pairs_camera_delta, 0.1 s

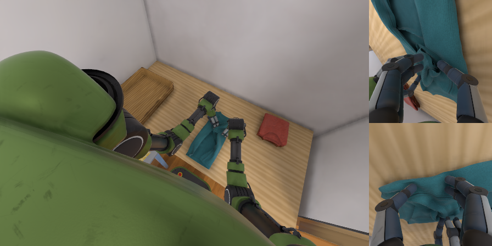R 305 56 894, -7 41 91, -65 67 -35, 56, tips 0 -37 146, 12 36 147, -12 36 146. L 208 11 895, 34 80 50, -30 -42 86, 26, tips 0 22 145, 12 -22 146, -12 -21 147. Base. Camera 843, 0 -45 -89

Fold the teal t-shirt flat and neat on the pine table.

R: position x=-1 y=+1 z=-4 rotation rx=-0.1 ry=-0.5 rz=+0.2 grip=+1 thumb thumb_x=+0 thumb_y=-2 thumb_z=+0 index index_x=+0 index_y=+0 index_z=+0 middle middle_x=+0 middle_y=+0 middle_z=+0 | L: position x=-14 y=-14 z=-4 rotation rx=+0.4 ry=+0.7 rz=+1.3 grip=-1 thumb thumb_x=+0 thumb_y=+0 thumb_z=+0 index index_x=+0 index_y=+0 index_z=+0 middle middle_x=+0 middle_y=+0 middle_z=+0 | base forward=+0 left=+0 turn_left=+0.0
